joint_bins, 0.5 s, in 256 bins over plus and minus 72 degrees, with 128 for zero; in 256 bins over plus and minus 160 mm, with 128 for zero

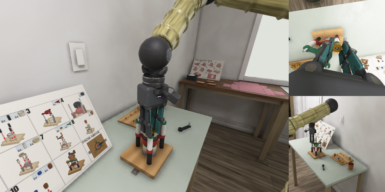R joints 112 30 47 101 -75 -56 -64, 744 -125 175, 0 1 -100, 83 55 0, 25. Torso joints 751. Base. Camera 769 244 423, 0 -94 -35, -100 -1 3

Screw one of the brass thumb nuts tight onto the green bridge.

133 122 119 128 135 135 227 43 129 128 128 128
